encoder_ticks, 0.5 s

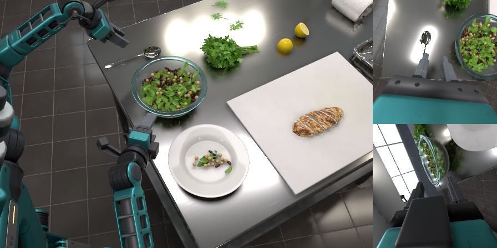R joints 66 -7 -74 94 -145 51 -58, 402 283 150, 36 84 -42, -16 -38 -91, 60. L joints 125 111 -100 97 -99 80 -2, 350 631 158, 56 13 -82, 22 -97 0, 32. Torso joints 196. Camera 397 -225 966, 11 52 -85, 98 -18 2
2799,1972,1209,3119,398,2626,1394,60,3474,3308,913,3152,923,2955,2029,32,196

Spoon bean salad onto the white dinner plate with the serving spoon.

2825,2039,1247,3259,431,2711,1426,60,3474,3306,916,3153,925,2958,2030,32,196
